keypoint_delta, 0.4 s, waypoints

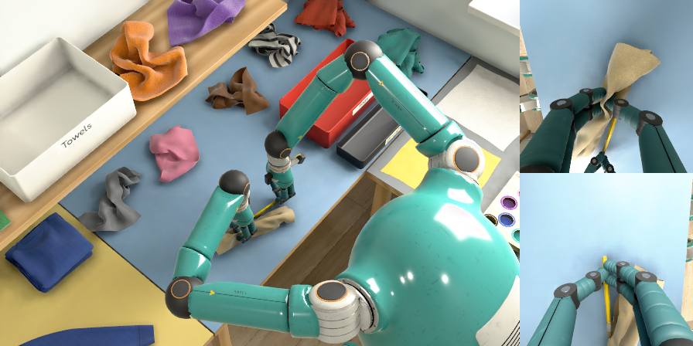R -3 1590 1027, 0 100 0, 63 -1 -78, 0, tips 0 -5 146, 12 4 147, -12 4 147. L -114 1572 899, -1 100 1, -76 -1 65, 0, tips 0 5 144, 12 -8 146, -12 -7 145. Base. Camera 1614, -3 82 57, 100 4 0

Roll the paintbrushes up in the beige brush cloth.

R513502515497500502502500495t500508496i500494498m500494497 L499500501503500499503500499t500492496i500507497m500507497 B500500500
